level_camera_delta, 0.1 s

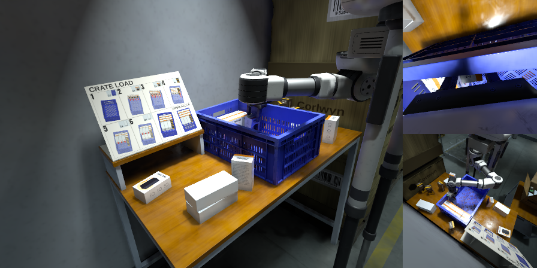R 239 381 1076, -9 99 11, 60 14 -78, 52. Base. Camera 1327, -3 39 92, 100 9 0

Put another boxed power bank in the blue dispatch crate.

R503466497500500500499 B500500500
